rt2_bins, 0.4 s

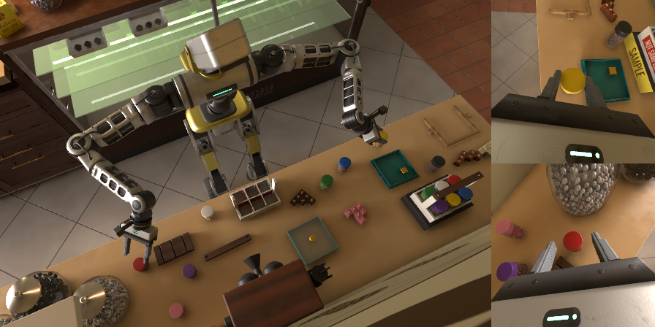R 485 -487 106, 52 -51 -69, -70 -71 0, 68. L 427 528 95, 20 68 -70, 96 -29 -1, 44. Base. Camera 852 -161 1165, -45 13 -89, 39 92 -7

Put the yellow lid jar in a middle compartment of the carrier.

0 128 128 128 128 128 128 97 132 69 173 128 128 93 175 128 128 128
